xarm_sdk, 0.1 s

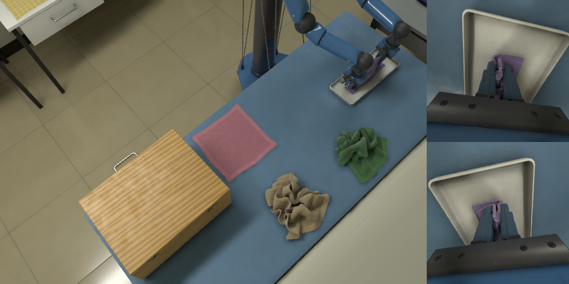R 546 -85 857, -11 7 -99, -99 1 12, 15. L 547 140 858, -11 -7 -99, 99 0 -11, 14. Base. Camera 969 -1208 2425, -37 23 -90, 65 76 -7
right.set_servo_cartesian([545.8, -84.7, 857.5, 173.3, 4.0, -90.8])
right.set_gripper_position(133)
left.set_servo_cartesian([547.3, 139.8, 857.6, -173.5, 4.0, 90.3])
left.set_gripper_position(127)
base.move(0.0, 0.0, 0.0)

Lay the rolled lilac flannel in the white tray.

right.set_servo_cartesian([546.6, -84.9, 855.4, 173.1, 4.0, -90.8])
right.set_gripper_position(224)
left.set_servo_cartesian([548.3, 140.0, 855.5, -173.1, 3.9, 90.3])
left.set_gripper_position(226)
base.move(0.0, -0.1, 0.0)
